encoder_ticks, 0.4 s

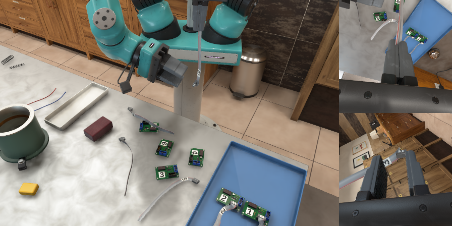R joints -10 42 92 75 47 -25, 652 27 1021, 24 92 -32, -23 -26 -94, 28. L joints -26 41 65 -18 84 29, 684 71 1176, -1 -1 -100, 2 100 -1, 0. Camera 1184 95 1395, -72 -13 -68, -16 99 -1
1935,2526,3090,2897,2580,1766,28,1751,2509,2793,1849,3002,2375,0

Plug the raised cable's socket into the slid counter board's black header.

1923,2557,3067,2914,2557,1751,25,1750,2509,2793,1849,3002,2376,0
